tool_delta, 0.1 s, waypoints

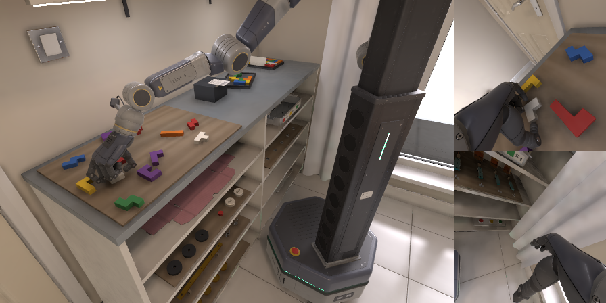R 714 701 1130, 0 100 0, -22 0 97, 96, tips 15 -12 123, 21 106 124, 4 106 125, -13 107 122, -28 104 102. L -325 442 544, 1 100 0, 71 0 70, 31, tips 16 -15 108, 16 -79 108, 6 -43 74, -10 -40 66, -21 -39 60. Base. Camera 1327, -2 56 83, 100 4 0

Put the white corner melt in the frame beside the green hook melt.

R500500500500500501500t500500500 L500500504500500500499t500500500i500500500m500500499r500499499l500500498
